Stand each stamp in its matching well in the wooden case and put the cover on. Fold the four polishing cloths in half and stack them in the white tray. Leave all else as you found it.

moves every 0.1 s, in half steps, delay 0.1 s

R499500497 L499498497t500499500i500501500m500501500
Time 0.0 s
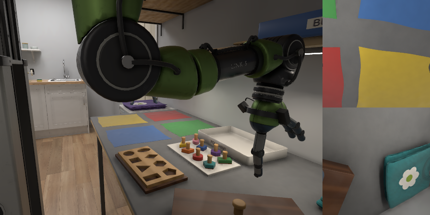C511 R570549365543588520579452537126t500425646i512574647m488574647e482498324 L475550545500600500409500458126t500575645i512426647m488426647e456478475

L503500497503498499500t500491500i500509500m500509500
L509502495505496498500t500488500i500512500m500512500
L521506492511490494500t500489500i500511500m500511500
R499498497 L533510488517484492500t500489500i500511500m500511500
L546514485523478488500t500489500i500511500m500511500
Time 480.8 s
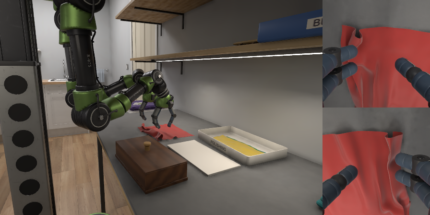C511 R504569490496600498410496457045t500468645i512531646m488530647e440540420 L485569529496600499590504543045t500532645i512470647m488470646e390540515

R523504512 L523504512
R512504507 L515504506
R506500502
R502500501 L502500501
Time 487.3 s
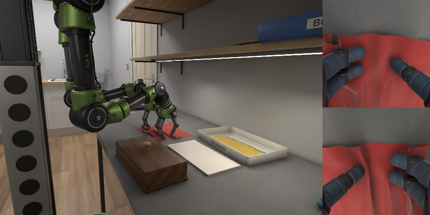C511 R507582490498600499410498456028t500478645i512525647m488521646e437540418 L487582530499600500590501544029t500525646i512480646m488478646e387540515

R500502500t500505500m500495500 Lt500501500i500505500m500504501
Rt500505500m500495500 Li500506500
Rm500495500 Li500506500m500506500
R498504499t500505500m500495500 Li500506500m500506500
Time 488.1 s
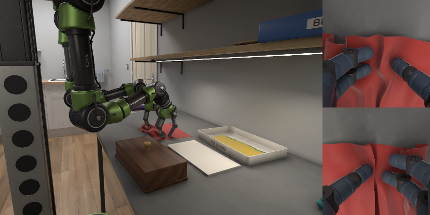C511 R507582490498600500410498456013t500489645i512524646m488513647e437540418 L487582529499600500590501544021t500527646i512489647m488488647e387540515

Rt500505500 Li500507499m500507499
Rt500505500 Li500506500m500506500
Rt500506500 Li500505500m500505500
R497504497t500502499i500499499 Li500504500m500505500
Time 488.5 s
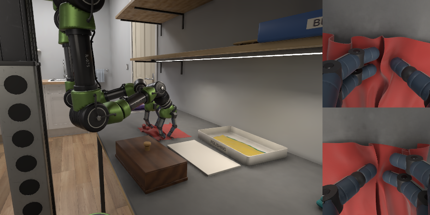C511 R508582490499600500410499456010t500493646i512524647m488515647e438540418 L487582529499600500590501544013t500526645i512496647m488495647e387540515

R497504497500500500500t500509496i500491498m500491497 Lt500494499i500504498m500504498
Rt500517490i500484495m500484493 L498502499t500484495i500510494m500510494
Rt500522486i500480493m500480491 Lt500476491i500516491m500516491
Rm500481492 L498502499t500478490i500516491m500515491
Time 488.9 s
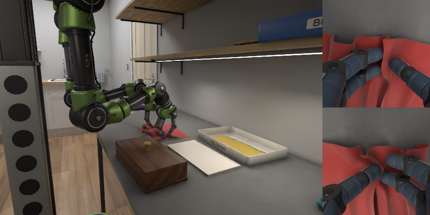C511 R508582490498600500410498456000t500500643i512515644m488511646e437540418 L487582529499600500590501544000t500518643i512503644m488501644e387540515

R498502499t500517489i500490496 L498502499t500482492i500513493
Lm500514493
R498504499
L498502499
L497504501
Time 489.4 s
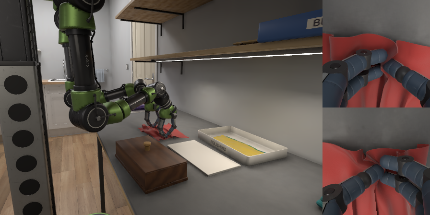C511 R508582490499600500410499456000t500500642i512513644m488511646e437540418 L487582529499600500590501544000t500516643i512504643m488502644e387540515

hold
hold
hold
L498504499
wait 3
R498500499 L497500501
R500496500 L496496500
R500492500 L496490498
R503486499 L494486498
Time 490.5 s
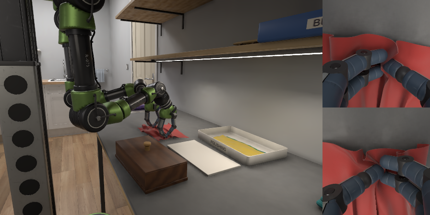C511 R508582490498600500410498456000t500500642i512513643m488511646e437540418 L487582529499600500590501544000t500516643i512504643m488502645e387540515

R501482498 L494482498m500514492
R503480499 L494480499
R503480499 L494478499
R503480497 L493478501
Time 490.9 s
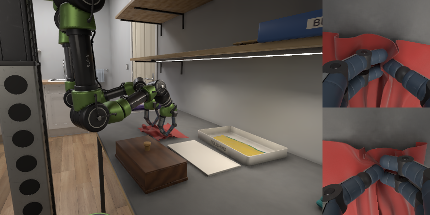C511 R508579490499600500410499456000t500500642i512513643m488511646e438540418 L486579529499600500590501544000t500516643i512504643m488502645e386540515

R503482497 L495480502
R503484497 L495486502
L497490501
L497494501
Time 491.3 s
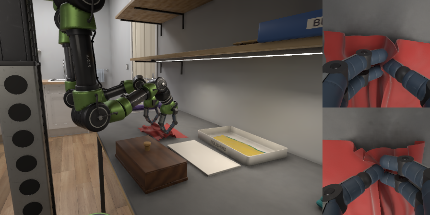C511 R509576490499600500410499456000t500500642i512513643m488511646e439540419 L485576529499600499590501544000t500516642i512504644m488504644e386540515

Li500513493
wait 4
R499494497501500498500 L497494501501500498500
R499488497502500496500 L497488501502500496500
R499476497502500494500 L498478499502500494500
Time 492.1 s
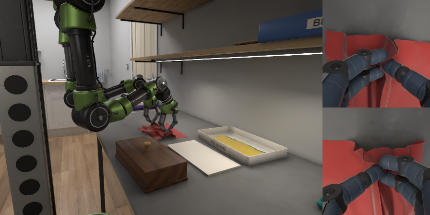C511 R509576490499600500410499456000t500500642i512513643m488511646e438540419 L485576530499600499590501544000t500516642i512504644m488504644e386540515

R498468499503500493500 L498468499503500493500
R496460498504500491500 L499460497504500491500
R498456499505502489500 L498456499507500490500
R498452499505502489500 L500454500507500490500
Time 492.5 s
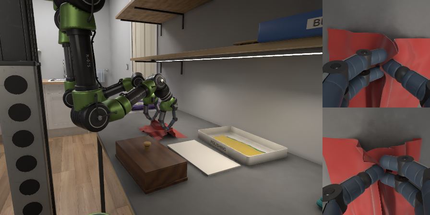C511 R509572490502600502410503456000t500500642i512513643m488511646e438540418 L485572529502600501590497544000t500516642i512504644m488504644e386540515

R501450503505502489500 L502454501507500488500t500483493
R503452503505500487500 L506454502506500485500
R507452505506500485500 L507454503507500483500
R507454505508500482500 L509454504507500483500i500514493
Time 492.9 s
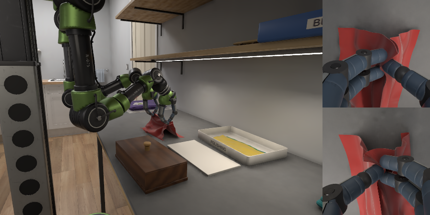C511 R510563490510599505410511457000t500500642i512513643m488511646e437540418 L486563530510599505589488543000t500515643i512504644m488504644e384540515

R509454504508500482500 L511454505510500482500
R511454505508500482500 L513456505510500482500m500513492
R515456506508500482500 L515458506510500481500t500483492i500514492
R516458509508500482500 L516460509509500480500
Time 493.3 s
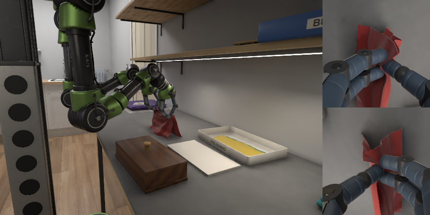C511 R512555491520598509412522458000t500500642i512513643m488511646e437540417 L489556531520597510588478542000t500515643i512504644m488504644e383540515

R518458510510500481500 L519460510509500480500
R519460510510500482500 L521462511508500482500
R523462512509500484500 L523464512509500484500
R525464513506500485500 L527466514508500486500
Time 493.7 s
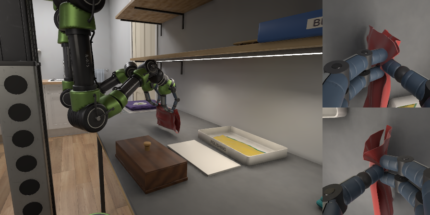C511 R515549493530594514415533459000t500500642i512513643m488511646e437540417 L492550533530594514585466541000t500515643i512504644m488504644e383540515

R529466514506500485500 L529470514507500488500
R531468515506500485500 L531472515505500487500
R533470514505500487500 L531474515505500487500
R533472514505500487500 L530474517505500487500
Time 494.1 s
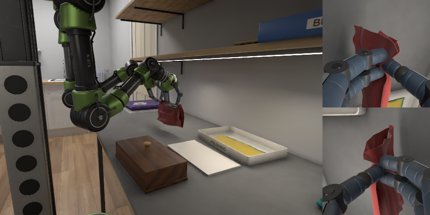C511 R520543496537591517418541460000t500500642i512513643m488511646e439540419 L498545535537591518582459539000t500515643i512504644m488504644e386540515

R531472515505500487500 L532474518505500487500
R529476514505500489500 L528476516505500489500
R523480512504500491500 L525480513504500491500
R518484508503500493500 L516486509503500493500
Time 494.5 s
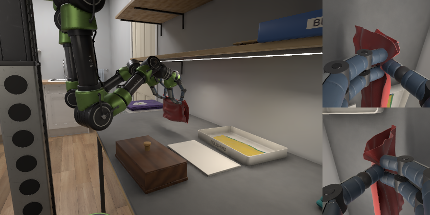C511 R526539499543588520421547462000t500501642i512513643m488511646e441540422 L503541538543588520579453538000t500515643i512504644m488504644e389540515

R511488505 L511490505
R506492502503500497500 L506494502
L502496501
hold
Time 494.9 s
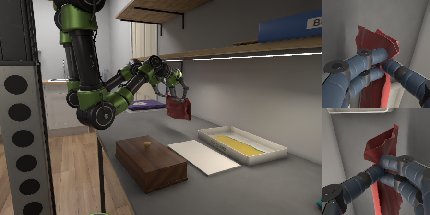C511 R528537500545587521422550462000t500501642i512513643m488511646e441540423 L505539539545587521578450538000t500515643i512504644m488504644e390540515

hold
hold
hold
hold
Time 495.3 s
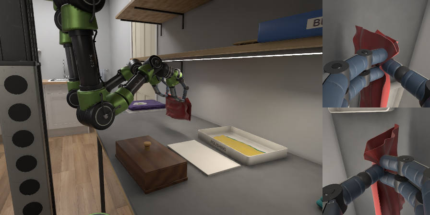C511 R528537500545587522422550463000t500501642i512513643m488511646e441540423 L505539539545587521578450538000t500515643i512504644m488504644e390540515

hold
hold
hold
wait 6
B500495500
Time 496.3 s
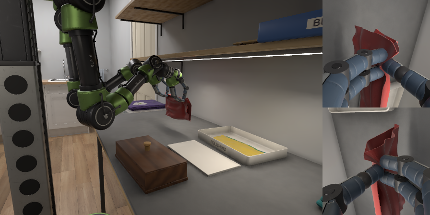C511 R528537500545587522422550463000t500501642i512513643m488511646e441540423 L505539539545587521578450538000t500515643i512504644m488504644e390540515

B500485500
B500472500
B500460500
B501450500
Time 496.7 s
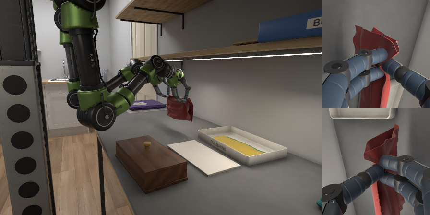C511 R532537492545587521422550462000t500501642i512513643m488511646e446540414 L509539531545587521578450538000t500515643i512504644m488504644e395540506

B501442500
B501436500
B500432500
B501430500
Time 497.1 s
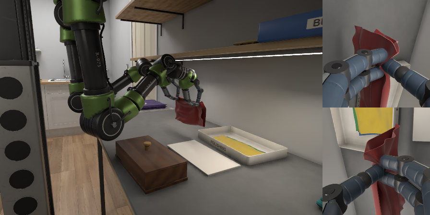C511 R544537468545587522422550463000t500501642i512513643m488511646e457540391 L521539508545587521578450538000t500515643i512504644m488504644e406540483

B501431500
B501434500
B500440500
B500448500
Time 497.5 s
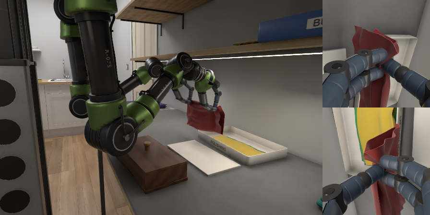C511 R556538444545587522422550463000t500501642i512513643m488511646e469540367 L534539483545587522578450537000t500515643i512504644m488504644e418540459

B500457500
B500468500
B500480500
R496498505498500499500
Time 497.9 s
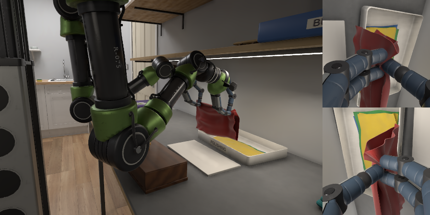C511 R562537431545587522422550463000t500501642i512513643m488511646e476540354 L540539470545587522578450537000t500515643i512504644m488504644e424540447

R496498505
hold
hold
hold
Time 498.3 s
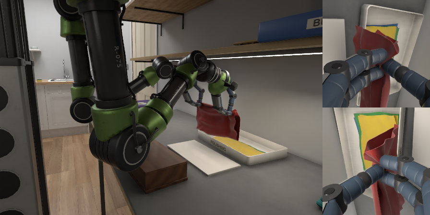C511 R562537432545587521422550462000t500501642i512513643m488511646e476540354 L539539471545587521578450538000t500515643i512504644m488504644e425540447

hold
hold
hold
hold
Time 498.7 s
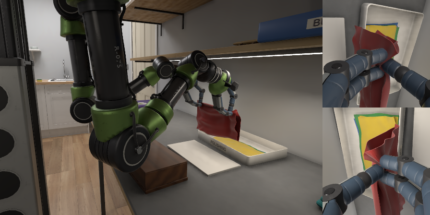C511 R562537431545587521422550462000t500501642i512513643m488511646e476540354 L540539470545587521578450538000t500515643i512504644m488504644e425540446

hold
hold
hold
R504498500 L504498500
R510500502 L510500502
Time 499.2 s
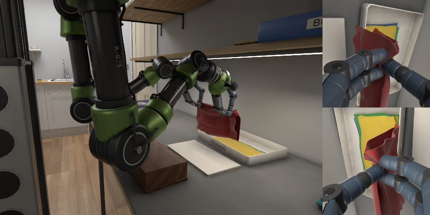C511 R562537431545587521422550462000t500501642i512513643m488511646e476540354 L540539470545587521578450538000t500515643i512504644m488504644e425540446

R521500507 L521500507
R529502508501502498500 L529502508
R537500509 L538500512501502498500
R543500512 L543500512
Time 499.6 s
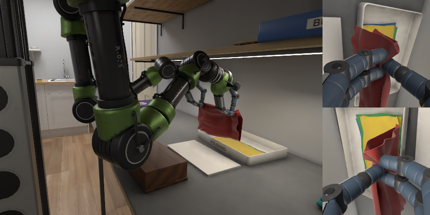C511 R566538432545587521422550463000t500501642i512513643m488511646e478540357 L543540472545587521578450538000t500515643i512504644m488504644e429540447

R545502512501502498500 L545502512
R545502512 L545500512501502498500
R545502512501502498500 L545502512
R544502514 L546502515501502498500
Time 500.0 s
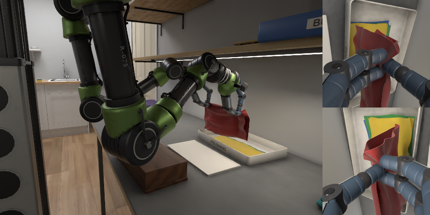C511 R573538435546586521422551464000t500501642i512513643m488511646e482539360 L551540474546586521578449536000t500515643i512504644m488504644e436539448

R544504514501502498500 L546504515501502498500
R544506514 L544506514
R544508514 L544506514
R541508515500500500500 L543508516
